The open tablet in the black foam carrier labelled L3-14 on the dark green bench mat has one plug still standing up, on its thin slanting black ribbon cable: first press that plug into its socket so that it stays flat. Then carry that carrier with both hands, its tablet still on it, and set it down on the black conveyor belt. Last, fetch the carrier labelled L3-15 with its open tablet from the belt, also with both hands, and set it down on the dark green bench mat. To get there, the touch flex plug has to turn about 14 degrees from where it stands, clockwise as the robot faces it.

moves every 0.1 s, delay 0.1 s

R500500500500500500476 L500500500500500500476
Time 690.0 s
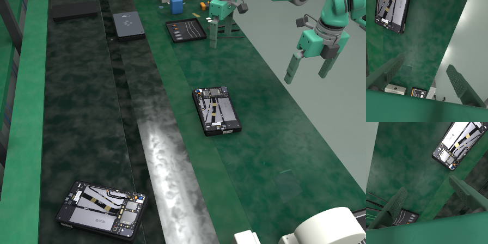C547 R536646489502600492446494416104e609621538 L589635423494600503596505528104e677609444

R499501500501498501500 L498501501499498500500
R498502501503494504500 L494503501498496501500
R496503501505490506500 L491505502496494502500
R495505502506487507500 L489506502495492502500
R494505502507485508500 L488506503495491502500
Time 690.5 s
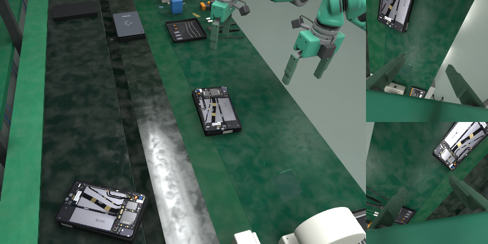C547 R535647490497600497455496411099e610622538 L587637424492600499594507534096e676611444

R495504502507483508500 L487506503496490503500
R495504501506483507500 L488506503496490504500
R495505501506483506500 L489505502496491504500
R496504501506483506500 L489505502497491505500
R496504501506482506500 L489505503497491505500
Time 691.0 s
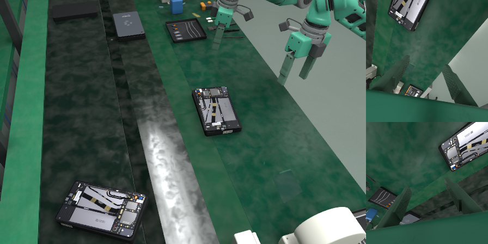C547 R532649490484599506484503401080e613624538 L581640425488599490586516549080e674617443

R496504501506482505500 L489505503498492505500
R495503500506482505500 L489505503498492505500
R495503500506483505500 L489504502498491505500
R496504500506483505500 L490504503498491506500
R497504500506483504500 L490504503499492506500
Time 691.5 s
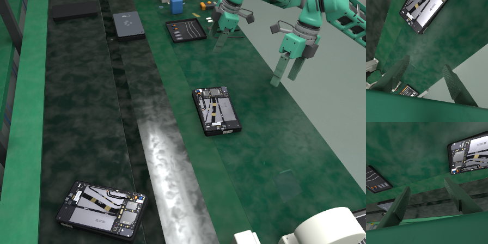C547 R530651491473596509515514402080e616625538 L575642427481597484575525561080e672621443

R496502500506482504500 L490505503500492506500
R496503500507482504500 L489504503500492506500
R496503500507482504500 L490504503500492506500
R497503500507482504500 L491505503500492506500
R496502500507482504500 L491504502500492506500
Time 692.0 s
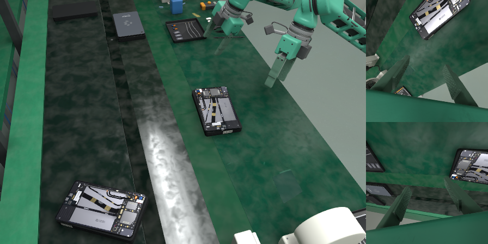C547 R528653491463592510543527414080e620627540 L570644428473594480562533571080e672625442

R497503500507483504500 L490504502501492506500
R496503499507483504500 L490504503501492507500
R497503499507483503500 L490504503501492507500
R497503500507483503500 L491503503501492507500
R496503500508483503500 L491504503502492507500
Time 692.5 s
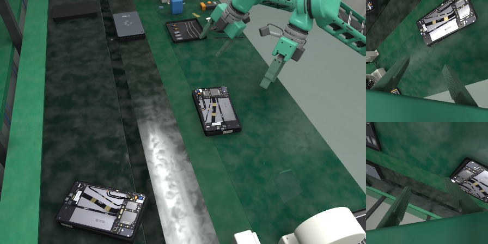C547 R526654491455589509565540435080e623629542 L565646430466591477547538580080e673627442

R496503499508483504500 L491504503502493506500
R497503499508483504500 L491503502502493506500
R497502500508482503500 L490503503503493507500
R497501499508482503500 L491504503503492507500
R497502499508483503500 L491503503503492507500
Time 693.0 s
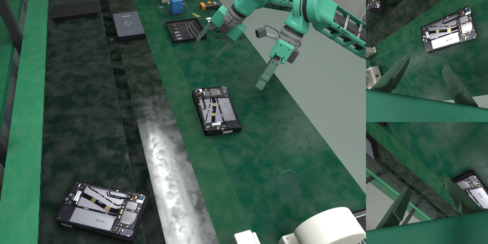C547 R524656490447585506578551465080e626630545 L560648431459588476531539587080e673629442

R497503499509484504500 L491503503503493507500
R497503500509484504500 L491504503503493507500
R497503499509484503500 L491504503504493507500
R497502499509483503500 L491503503504493507500
R497502499509483504500 L491503503504493507500
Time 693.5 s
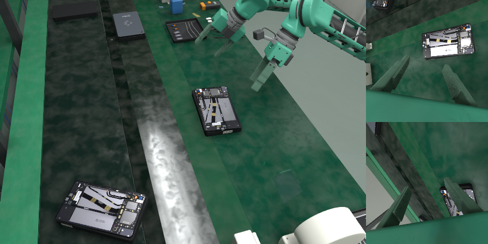C547 R523657490441581503581559498080e629631547 L555650433452584475515536592080e674630442

R498502500509483504500 L492503503505493507500
R498503500510484504500 L492503503505493507500
R497502499510484504500 L491503503505494507500
R497503498510484504500 L491504503505494507500
R498503499510484504500 L492503503505493506500
